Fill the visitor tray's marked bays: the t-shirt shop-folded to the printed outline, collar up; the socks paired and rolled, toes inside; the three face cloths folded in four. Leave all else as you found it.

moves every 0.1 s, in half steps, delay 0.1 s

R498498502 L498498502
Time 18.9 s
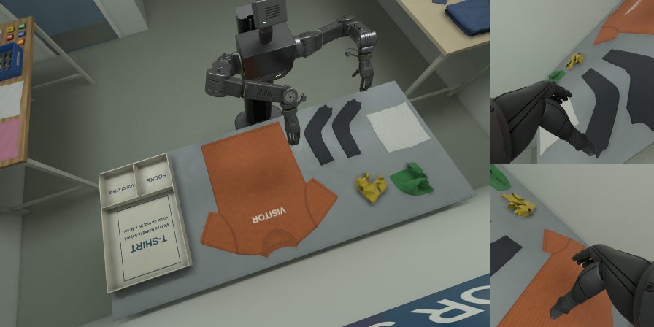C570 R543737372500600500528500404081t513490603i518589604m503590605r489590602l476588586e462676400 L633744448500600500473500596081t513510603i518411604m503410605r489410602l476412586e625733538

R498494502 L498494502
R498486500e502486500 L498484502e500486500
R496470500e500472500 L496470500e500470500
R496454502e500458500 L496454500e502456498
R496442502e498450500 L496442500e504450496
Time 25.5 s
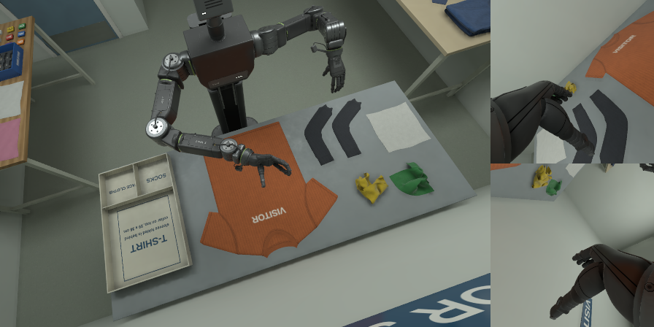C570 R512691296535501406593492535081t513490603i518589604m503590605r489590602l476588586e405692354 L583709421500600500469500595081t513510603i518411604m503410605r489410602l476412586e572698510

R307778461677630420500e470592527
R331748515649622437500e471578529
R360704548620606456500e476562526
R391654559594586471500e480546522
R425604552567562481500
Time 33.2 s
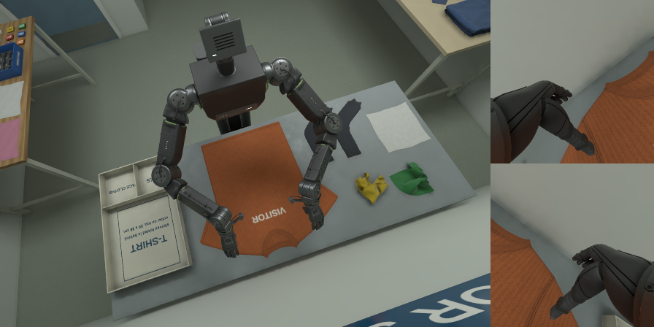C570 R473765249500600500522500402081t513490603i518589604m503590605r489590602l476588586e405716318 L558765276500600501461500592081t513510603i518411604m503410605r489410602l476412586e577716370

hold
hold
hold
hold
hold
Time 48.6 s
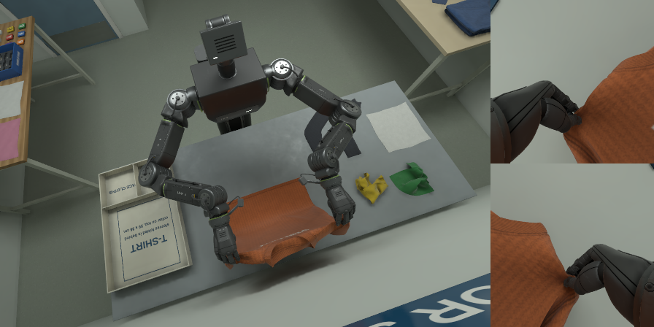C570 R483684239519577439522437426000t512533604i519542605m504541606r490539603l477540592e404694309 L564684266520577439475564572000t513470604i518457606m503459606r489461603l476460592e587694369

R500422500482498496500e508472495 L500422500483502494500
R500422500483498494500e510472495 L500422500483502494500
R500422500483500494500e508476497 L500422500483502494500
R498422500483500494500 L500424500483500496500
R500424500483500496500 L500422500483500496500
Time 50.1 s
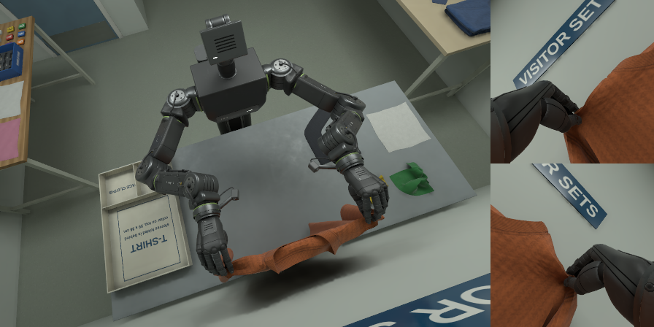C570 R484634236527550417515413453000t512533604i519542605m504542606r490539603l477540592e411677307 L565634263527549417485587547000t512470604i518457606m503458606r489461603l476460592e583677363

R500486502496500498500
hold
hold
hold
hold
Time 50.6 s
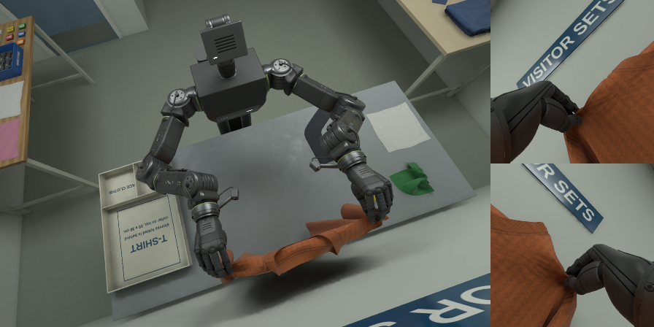C570 R484631235527547416514412455000t512533604i519542606m504542606r490539603l477540592e412676307 L565631263527546416486589544000t512470604i518457606m503458606r489461603l476460592e582676363

hold
R498500504
R499500506
hold
hold
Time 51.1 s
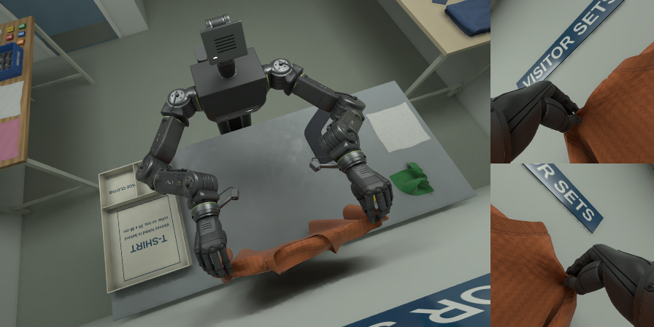C570 R484631236527547416514412455000t512533604i519542606m504542606r490538603l477540592e412676307 L565631263527546416486589544000t512470604i518457606m503458606r489461603l476460592e582676363

hold
hold
hold
hold
hold
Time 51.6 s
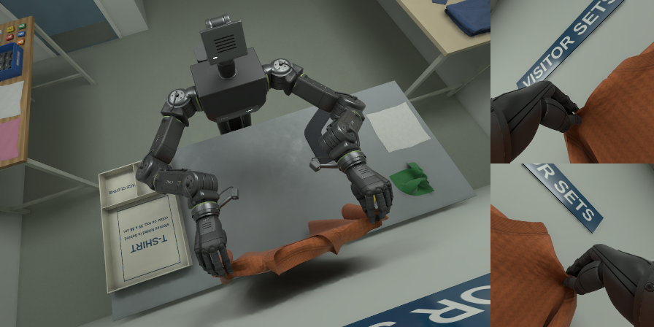C570 R484631236527547416514412455000t512533604i519542606m504542606r490539603l477540592e412676307 L565631263527546416486589544000t512470604i518457606m503458606r489461603l476460592e582676363

hold
hold
hold
hold
hold
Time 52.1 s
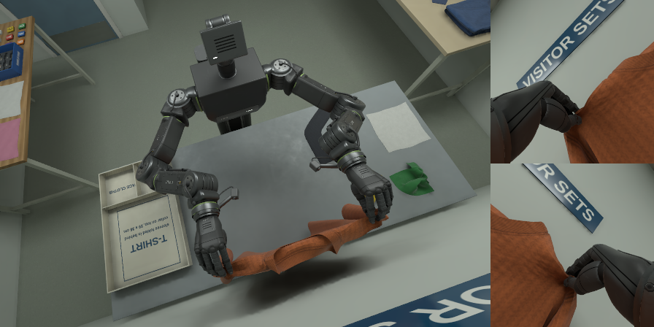C570 R484631236527547416514412455000t512533604i519542606m504542606r490539603l477540592e412676307 L565631263527546416486589544000t512470604i518457606m503458606r489461603l476460592e582676363

hold
hold
hold
hold
hold
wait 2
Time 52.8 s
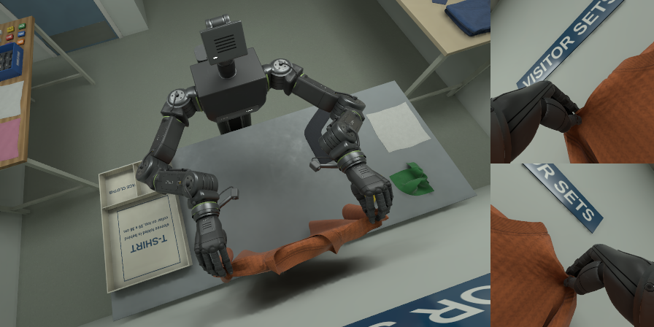C570 R484631236527547416514412455000t512533604i519542606m504542606r490539603l477540592e412676307 L565631263527546416486589544000t512470604i518457606m503458606r489461603l476460592e582676363

hold
hold
hold
hold
hold
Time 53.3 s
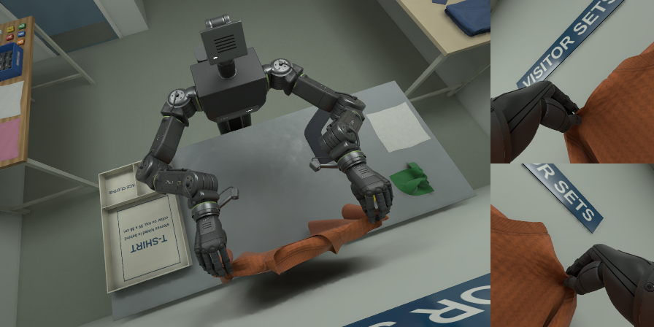C570 R484631236527547416514412455000t512533604i519542606m504542606r490539603l477540592e412676307 L565631263527546416486589544000t512470604i518457606m503458606r489461603l476460592e582676363

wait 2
R495502515 L495502515
R491506527502500502500 L493506527502500500500
R486512542504500502500 L488514541504500502500
R483518550504500502500 L485520552506500501500
R482526558506500501500 L482528558506500501500
R482534560510500503500e461508510 L480534560508500503500
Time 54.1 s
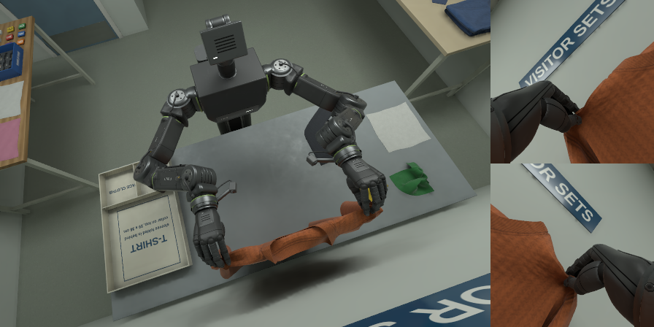C570 R482634241527549417515413454000t512533604i519542606m504542606r490538603l477540592e408677308 L563634268527548417485588546000t512470604i518457606m503458606r489461603l476460592e584678366

R482542560513500505500e463512510 L480540560512500503500
R480546558515500505500e467514509 L482546558515500505500
R480548558515500505500e469514509 L482548558517500504500e521508530
R482548558517498506500e465510511 L481550556517500504500
R481548556517498506500e461494516 L483550556518500504500e521498532
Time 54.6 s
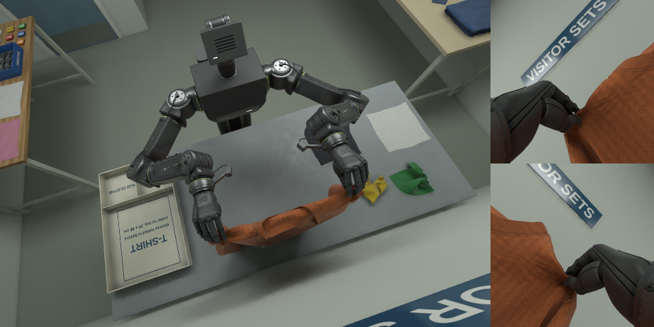C570 R478643254526556421517417446000t512533604i519542606m504542606r490538603l477540592e400680310 L559643281525556421483583553000t512470604i518457606m503458606r489461603l476460592e589681372

R481548556519498508500e456478520 L483548556519502506500e522488538
R481548556521498508500e454468525 L481548556521502506500e524472544
R481548556521498508500e454464527 L481548556521502506500e523466548
R483550556521496506500e457464528 L483550556523502506500e521466548
R483550556521496506500e459464530 L483550556521504506500e517466549
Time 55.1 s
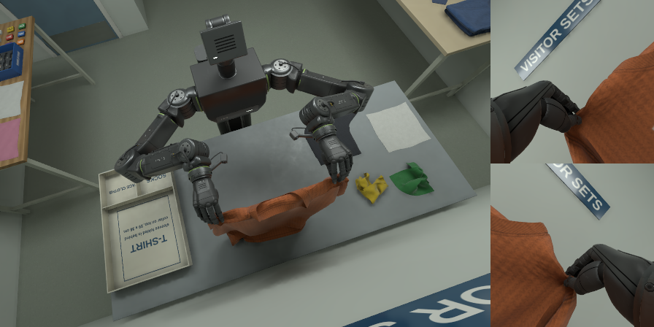C570 R474654266523568430522426436000t512533604i519542606m504542606r490538603l477540592e390676315 L555655293522567429480574564000t512470604i518457606m503459606r489461603l476460592e594678381

R483550554521498508500e463466530 L483550554521504506500e517468547
R481550554521498508500e465466530 L483550554521502506500e512472543
R481550554521498508500e469468529 L485552554523502506500e510476539
R481550552521498506500e469470529 L485552554523502506500e508478537
R483548550521498506500e474476527 L485548550521504506500e507480535
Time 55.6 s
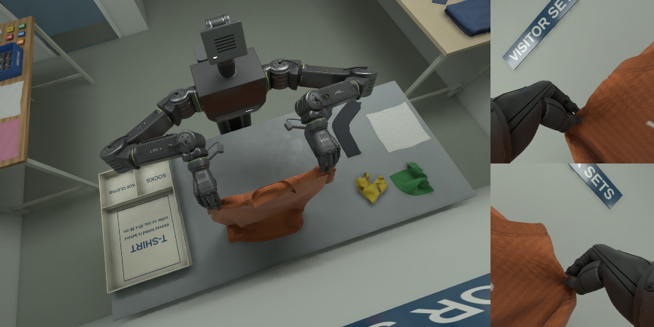C570 R470666278521578441527438427000t512533604i519542606m504542606r490538603l477540592e382669321 L552667305518578440479563575000t512470604i518457606m503459606r489461603l476460592e598671391

R486544546519498506500e480480522 L486544544518502504500e507484529
R488536537515498507500e484486518 L490536537517502504500e502488522
R491528529513498505500e489490513 L491528529512502503500e502492516
R494516517 L494516519
hold
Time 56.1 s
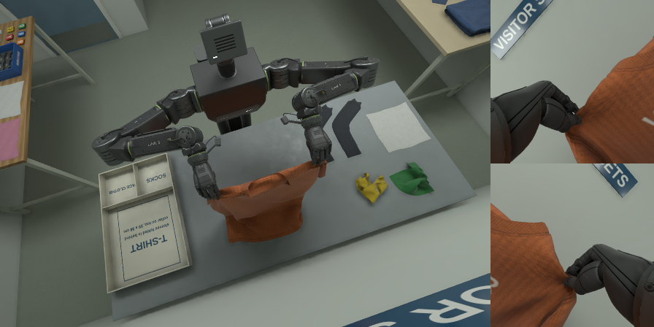C570 R467676287518586452530448420000t512533604i519542606m504542606r490538603l477540592e377665326 L549676314514585450478552583000t513470604i518457606m503459606r489461603l476460592e599668398

R498500504 Lm502514492
hold
hold
hold
hold
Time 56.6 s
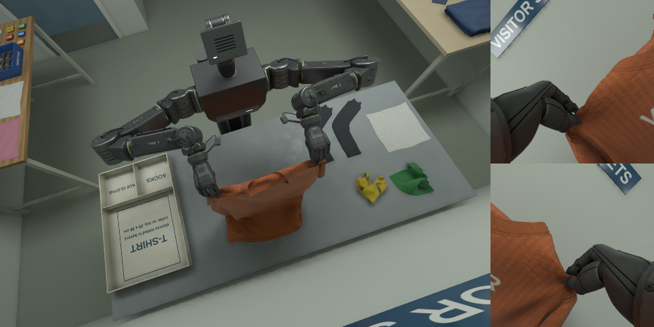C570 R467677288518587453531450419000t512533604i519542606m504542606r490538603l477540592e377665327 L548677315513586451478551583000t512470604i518457606m503459606r489461603l476460592e599668398

hold
hold
hold
hold
hold
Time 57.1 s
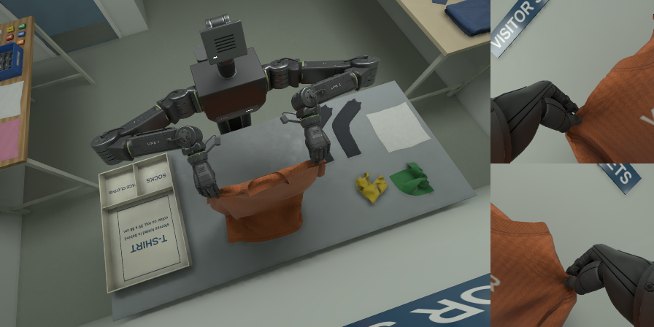C570 R467677288518587453531450419000t512533604i519542606m504542606r490538603l477540592e377665327 L548677315513586451478551583000t512470604i518457606m502459606r489461603l476460592e599668398

hold
hold
hold
hold
hold
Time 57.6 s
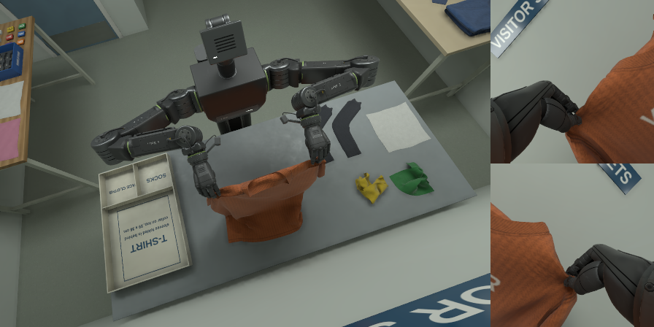C570 R467677288518587453531450419000t512533604i519542606m504542606r490538603l477540592e377665327 L548677315513586451478551583000t512470604i518457606m502459606r489461603l476460592e599668398

hold
hold
hold
hold
hold
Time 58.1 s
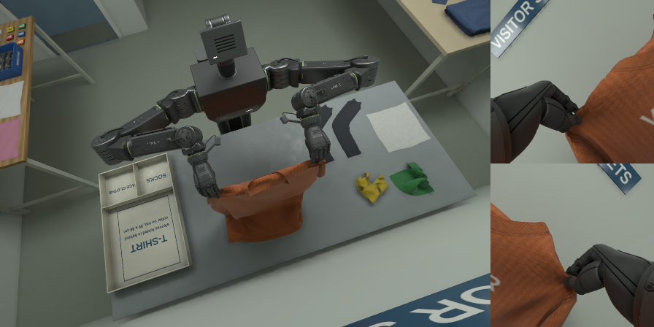C570 R467677288518587453531450419000t512533604i519542606m504542606r490538603l477540592e377665327 L548677315513586451478551583000t512470604i518457606m502459606r489461603l476460592e599668398

hold
hold
hold
hold
hold
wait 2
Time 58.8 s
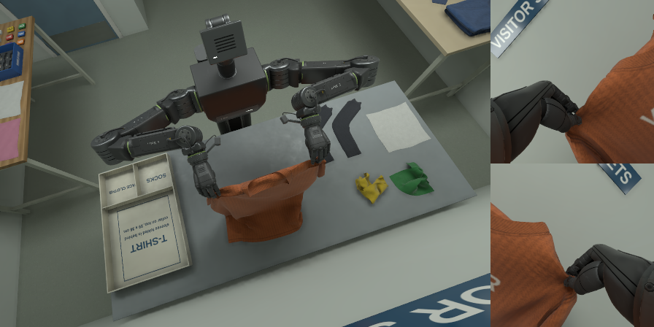C570 R467677288518587453531450419000t512533604i519542606m504542606r490538603l477540592e377665327 L548677315513586451478551583000t512470604i518457606m502459606r489461603l476460592e599668398

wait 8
L500500502
R500498500 L500500500 B499500500
R500498498 L500500498 B498500500
R500498498 L500498498 B497500500
R502498496 L502498496 B497500500
R501498494 L501498494 B496500500
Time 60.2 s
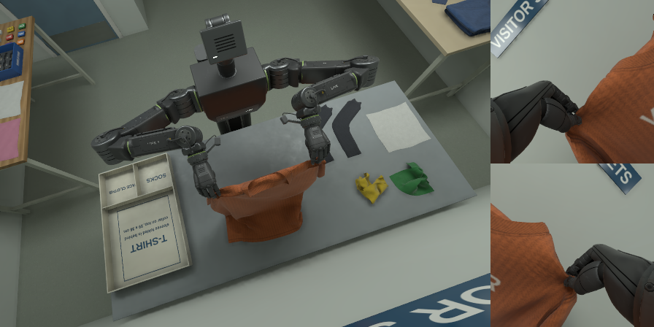C570 R467677288518587453531450419000t512533604i519542606m504542606r490538603l477540592e377665327 L548678315513586451478551583000t512470604i518457606m502459606r489461603l476460592e599668399

R503500490 L503498492 B495500500
R503500490 L503498490 B494500500
R503498490 L505498489 B493500500
R503498488 L505498485 B492500500
R504498483 L504498483 B492500500
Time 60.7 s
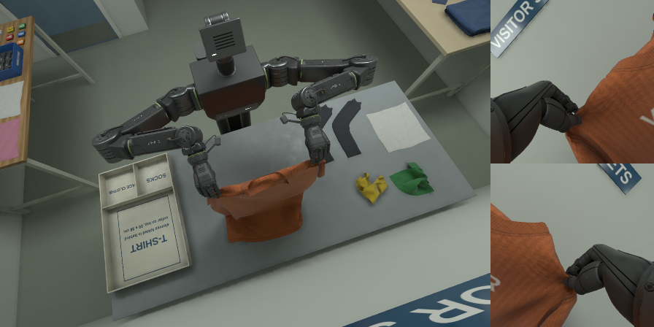C570 R467677288518587453531450419000t512533604i519542606m504542606r490538603l477540592e377665329 L548678315513586451478551583000t512470604i518457606m502459606r489461603l476460592e598668400

R504498482 L504498482 B491500500
R506498479 L506498479 B490500500
R506498479 L506500479 B490500500
R506498479 L508498479 B489500500
R508498475 L508498477 B488500500
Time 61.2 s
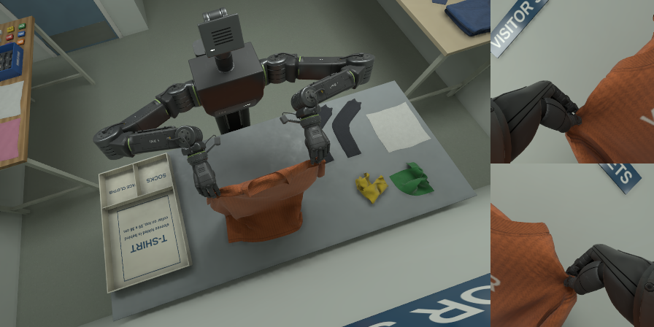C570 R467677288518587454531450419000t512533604i519542606m504542606r490538603l477540592e377665332 L548677315513586451478551583000t512470604i518457606m502459606r489461603l476460592e596669403

R508498475 L508498475500500500500 B487500500
R507498473 L507498473 B487500501
R507500471e513496493 L509498471 B487500501
R509498469 L509498469 B486500500
R509498469 L509500469e494496484 B485500500
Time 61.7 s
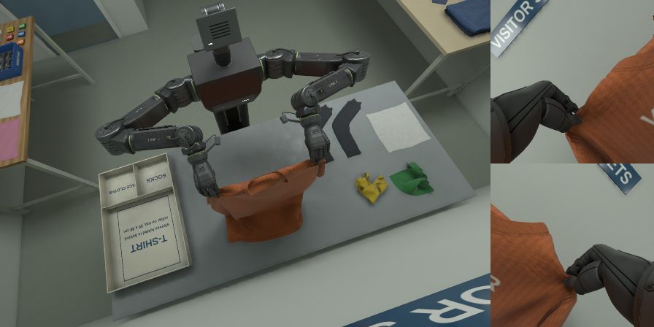C570 R467677288518587454531450419000t512533604i519542606m504542606r490538603l477540592e377666336 L548677315513586451478551583000t512470604i518457606m502459606r489461603l476460592e593669406

R509498469 L509498469 B485500500
R509498469 L511496469 B485500500
R509498465 L511498467 B484500500
R511498465 L510500463 B483500500
R511498465 L511498465 B483500500
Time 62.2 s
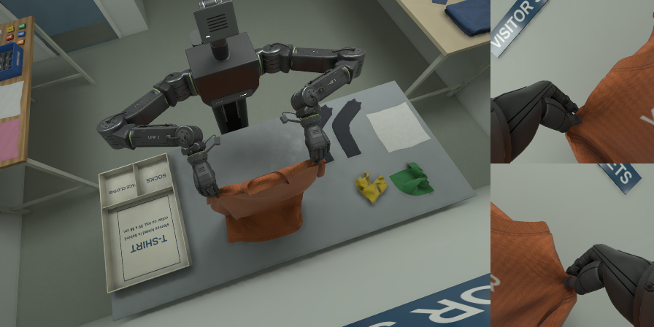C570 R467677288518587454531450419000t512533604i519542606m504542606r490538603l477540592e378665342 L548678315513586451478550584000t512470604i518457606m502459606r489461603l476460592e589669410

R511498465 L513498465 B483500500
R510498463 L512498463 B483500500
R510498463 L512498463 B483500500
R512498463 L510498463 B483500500
R512500463 L510498463 B482500500
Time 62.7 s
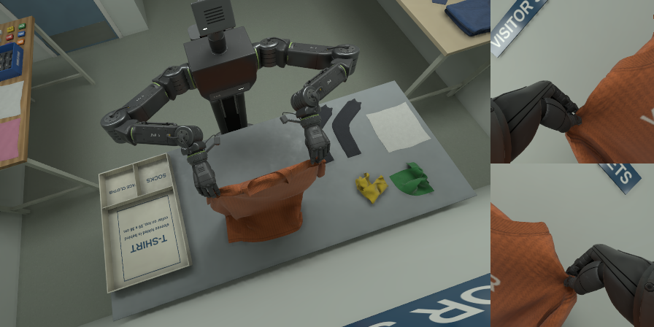C570 R467677288518587454531450419000t512533604i519542606m504542606r490538603l477540592e379666348 L548678315513586451478550584000t512470604i518457606m502459606r489461603l476460592e584669414

R510498463 L510498463e488498477 B482500500
R510498463 L510498463e486494475 B482500501
R510496463 L512496463 B482500501
R512498461 L512498461 B482500500
R510498461e529496489 L512498461 B483500500
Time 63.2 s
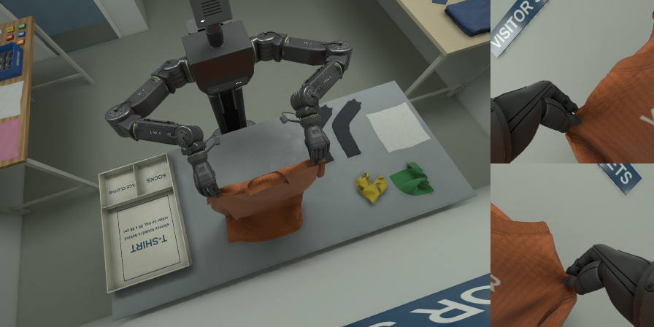C570 R467677289518587454531450419000t512533604i519542606m504542606r490538603l477540592e382666355 L548678315513586451478550583000t512470604i518457606m502459606r489461603l476460592e579668418

R510500461e529496489 L512498461 B483500500
R510498463 L512498463 B483500500
R511498465 L513498465 B483500500
R511498465 L511498465 B483500500
R511498465 L511498465 B483500500
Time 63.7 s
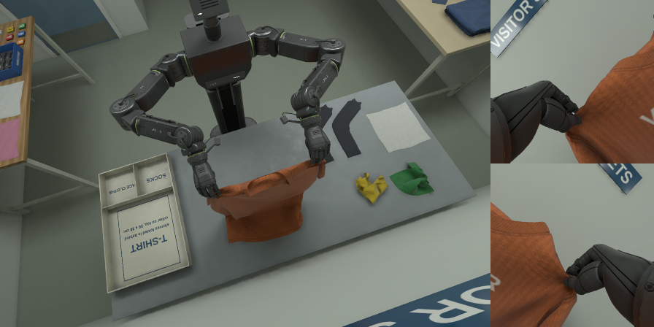C570 R467677288518587454531450419000t512533604i519542606m504542606r490538603l477540592e385665361 L548678315513586451478550584000t512470604i518457606m502459606r489461603l476460592e573669422

R511496465 L511498465 B484500500
R509496467 L511498467 B484500500
R509498467 L509498467 B485500500
R509498469 L509498469 B485500500
R509498469 L509498469 B486500501
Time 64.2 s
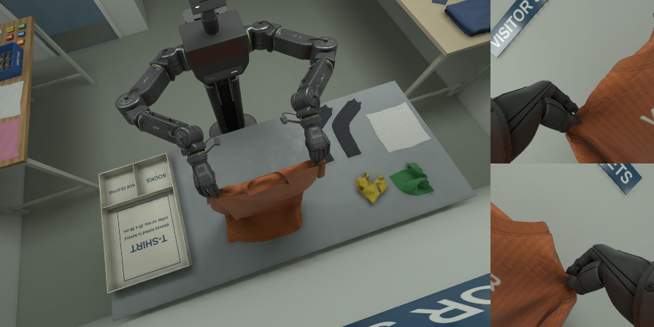C570 R467677288518587454531450419000t512533604i519542606m504542606r490538603l477540592e388666367 L548678315513586451478550584000t512470604i518457606m502459606r489461603l476460592e566669424

R509498471 L509498471 B486500501
R507498471 L509498471 B486500500
R509498473 L509498473e476496476 B487500500
R506498475e536496494 L508498475e476494478 B488500500
R508498477 L508498477 B489500500
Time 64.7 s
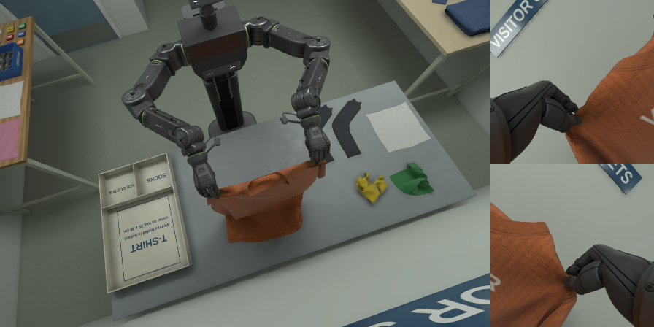C570 R467677288518587454531450419000t512533604i519542606m504542606r490538603l477540592e393667373 L548678315513586451478550584000t512470604i518457606m502459606r489461603l476460592e559669427

R506498477 L506498477 B489500500
R506498479 L506498479 B490500500
R504498482 L506498481 B490500500
R504498483 L506498483500500500500 B491500500
R505498485 L505498485 B492500500
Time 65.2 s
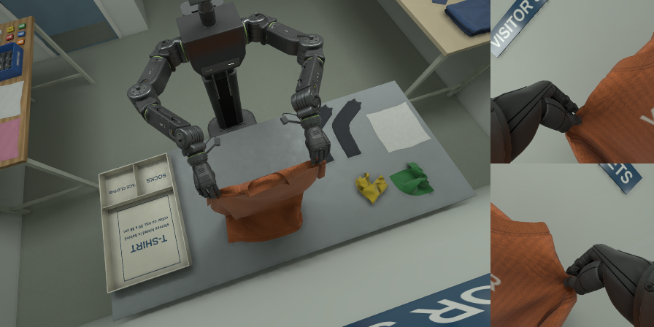C570 R467677288518587454531450419000t512533604i519542606m504542606r490538603l477540592e397666378 L548678314513586451478550583000t512470604i518457606m502459606r489461603l476460592e553668428

R505498487 L505498487 B493500500
R503500488 L503498488 B494500500
R503498490 L503498490 B494500500
R501498492 L501498492 B495500500
R502498496 L502498496 B496500500
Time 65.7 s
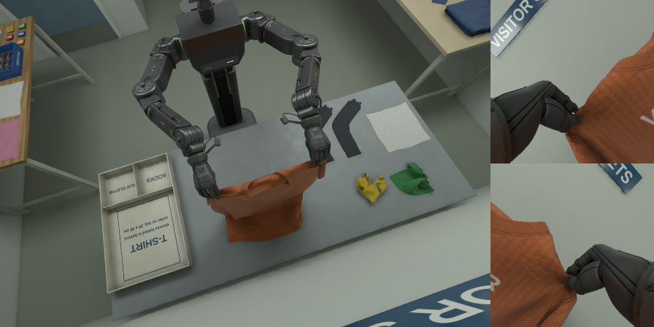C570 R467677287518587454531450419000t512533604i519542606m504542606r490538603l477540592e401667381 L548678314513586451478550584000t512470604i518457606m502459606r489461603l476460592e548669428

R502498498 L502498498 B497500500
hold
R500498500 L500498500 B499500500
hold
hold
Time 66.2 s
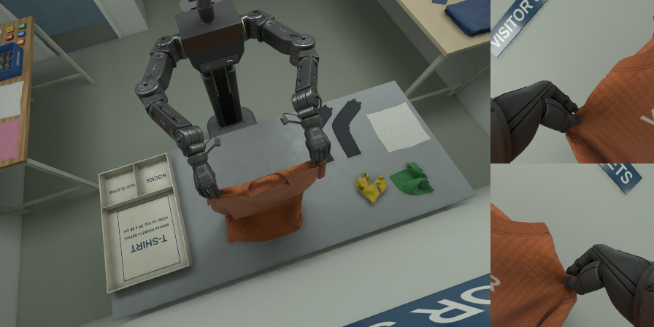C570 R467677287518587454531450419000t512533604i519542606m504542606r490538603l477540592e402667382 L549678314513586451478550583000t512470604i518457606m502459606r489461603l476460592e546669429

hold
hold
hold
hold
hold
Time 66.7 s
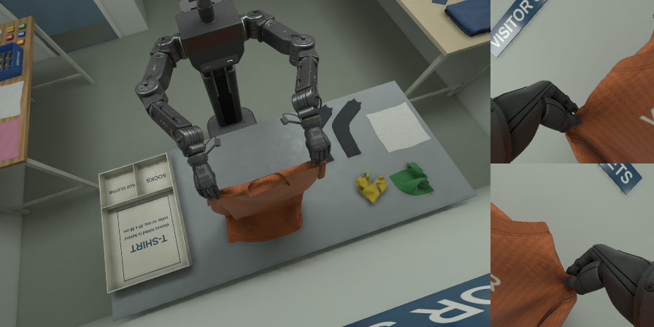C570 R467677287518587453531450419000t512533604i519542606m504542606r490538603l477540592e403667382 L549677314513586451478550583000t512470604i518458606m502459606r489461603l476460592e546669429

hold
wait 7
R495508515 L495508513
R492516523502500500500 L492516523502500500500
R487528535502502502500 L489528535504498502500
R486534546504502502500 L486534546
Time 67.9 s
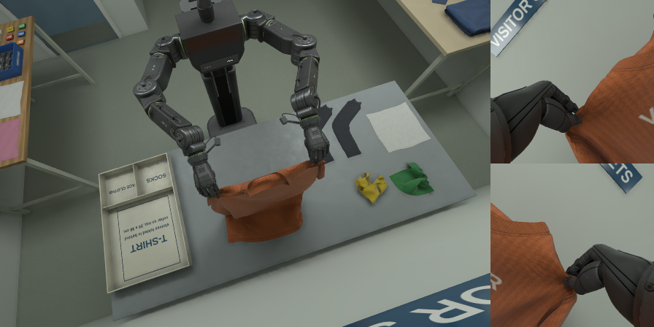C570 R467679288518587454531450419000t512533604i519542606m504542606r490538603l477540592e400667382 L548679315513586451478550584000t512470604i518458606m502459606r489461603l476460592e548669430

R483542554504502502500 L483542552504498502500
R482548558506502501500 L482548558506500501500
R482552560506502501500 L482552560506498501500
R482554560506502503500 L482552560506498501500
R482554560506500503500e456514506 L482554558506498501500e529518531
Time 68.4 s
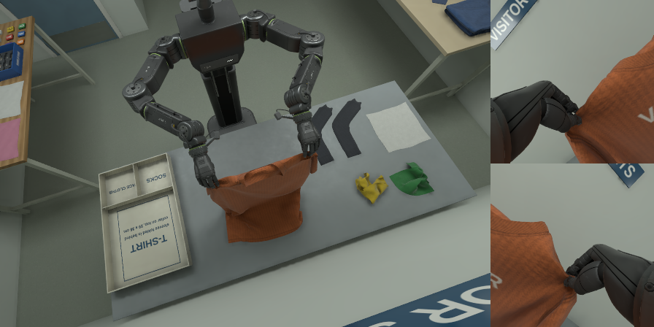C570 R463689300516588456530453417000t512533604i519542606m504542606r490538603l477540592e388671383 L544689327513588455476547585000t512470604i518458606m502459606r489461603l476460592e557673437

R480554560506500503500 L482554558506498503500e527514530
R480556560506502501500 L482554558506498503500
R482556560506502501500 L482552558506498503500t507457472
R482556560508502501500 L482554558508498501500
R482554558508502503500 L482554558508500501500
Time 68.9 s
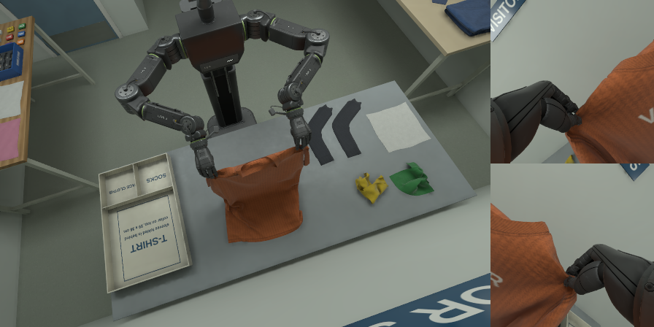C570 R459701313514590459529457415000t512533604i519542606m504542606r490538603l477540592e378675384 L540702339512590458473543586000t512470604i518458606m502459606r489461603l476460592e564677445

R482554558 L484554558506500501500
R482554558506502503500 L482554558506498501500
R482554558e477518508 L482554558506498501500
R482554558506502501500e481514508 L481556556508498501500
R481556556508502503500 L483556556508498503500
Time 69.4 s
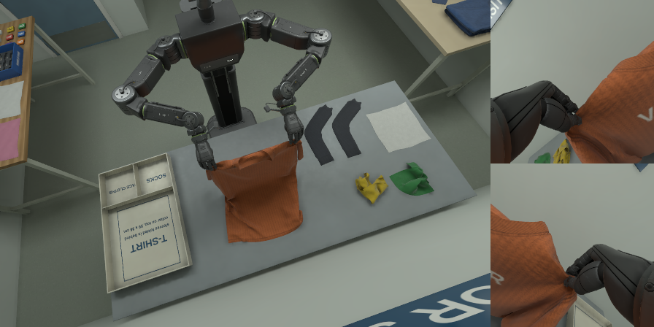C570 R455714325512592463529461413000t512533604i519542606m504542606r490538603l477540592e371679387 L536714352512592463472539588000t512470604i518458606m502459606r489461603l476460592e568682451

R481556556508500503500 L483556556508500503500
R481556556508500503500 L483556556508500503500e512514523
R481556556510500503500 L483556556510500503500
R481556556510500503500 L481554556510500503500
R483556556510500503500 L481556556510500503500
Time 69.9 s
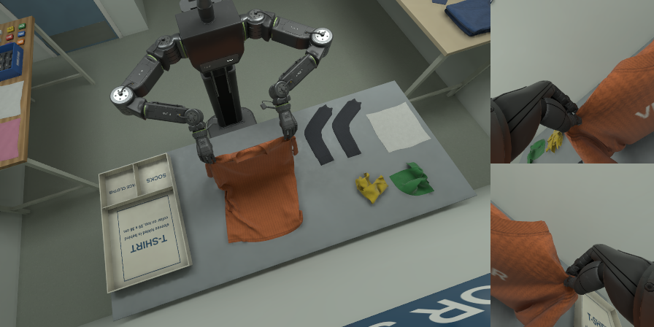C570 R451726337510594469529467410000t512533604i519542606m504542606r490538603l477540592e366683389 L533727364510594468471533590000t512470605i518458606m502459606r489461603l476460592e571686456

R483556554508500503500 L481556554508500503500
R483558554508500503500 L483558554508500503500
R481558554508500503500 L485558554510500503500
R481558554510500503500e491516507 L483558554510500503500
R485554552510500503500 L483554550510500503500
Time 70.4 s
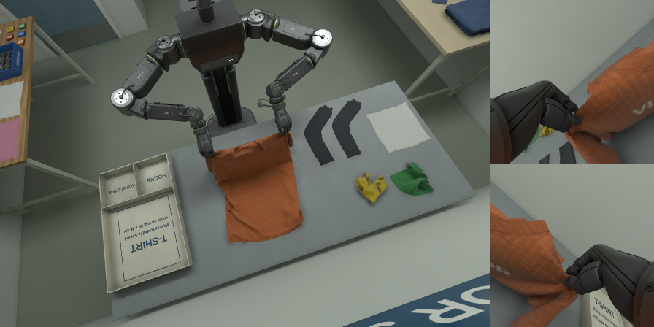C570 R448738348508596474530473408000t512533604i519542606m504542606r490538603l477540592e362689391 L529738374508596474470527591000t512471605i518458605m502459606r489461603l476460592e573691460

R486548546508500503500 L484548546
R488540537506500503500 L488540537506500501500e503510508
R489530529 L491532531
R494518519 L496518518504500502500
R497508510502500500500
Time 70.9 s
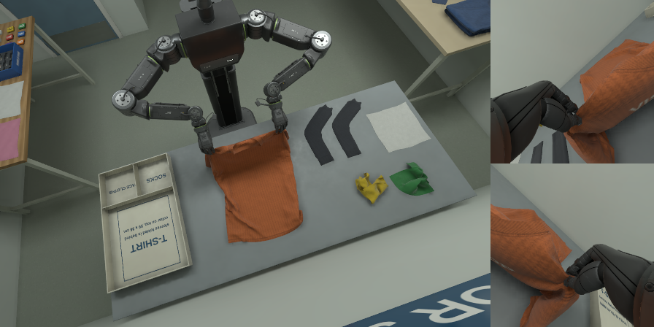C570 R445749358506598479530478407000t512533604i519542606m504542606r490538603l477540592e361692392 L526749384507598479470522593000t512471605i518458605m502459606r489461603l476460592e573695463

hold
hold
hold
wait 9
R501504508 L495504507
R504512516502500502500 L489512511
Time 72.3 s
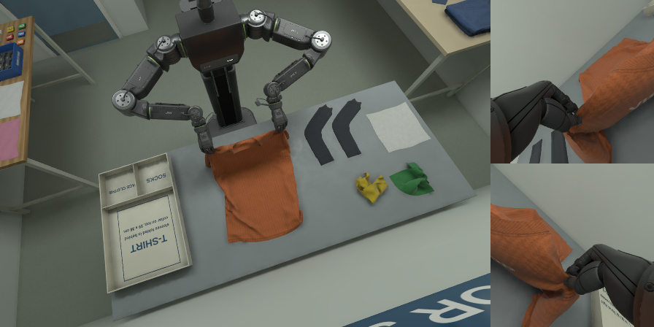C570 R445750358507598480530479407000t512533604i519542606m504542606r490538603l477540592e360693392 L526750384506598480470521593000t512471605i518458605m502459606r489461603l476460592e573695463

R509520525 L484520518502500500500
R511526531502500502500 L480526522504500500500
R512530537504500502500 L478532526504500502500
R514534541 L477536528504500502500
R512538541504500502500 L477538530504500502500
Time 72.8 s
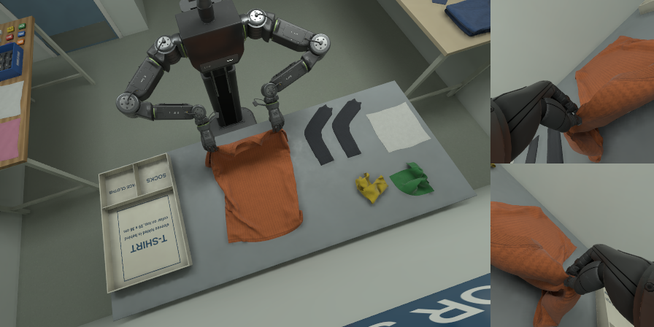C570 R446754363506598482530481407000t512533604i519542606m504542606r490538603l477540592e363696391 L523754388506598482470519593000t512471605i518458605m502459606r489461603l476460592e573698462

R510540543504500502500 L477538532504500502500
R506540542504500502500 L477540532504500502500
R504540540504500500500e514520497 L479540532504500502500e493518495
R500540538504500502500 L483540532504500502500
R496540537504500502500 L485542534504500502500
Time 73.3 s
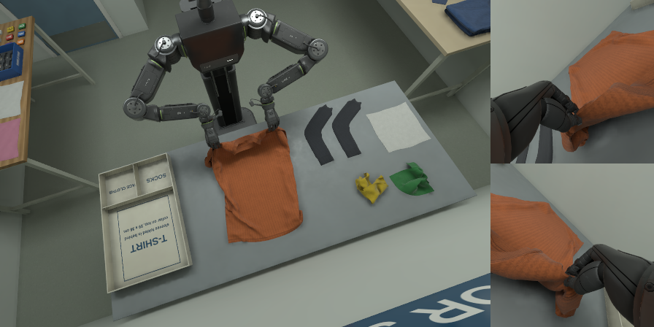C570 R448764373505599485530484406000t512533604i519542606m504542606r490538603l477540592e367702391 L517764395505599485469516594000t512471605i518458605m502459606r489461603l476460592e571703462

R494542537506500501500 L485544536506500501500
R492544537 L487544535
R490546537504500502500 L487544535504500502500
R488546537504500502500 L487546535504502502500
R487544535504500502500 L489546535506500501500
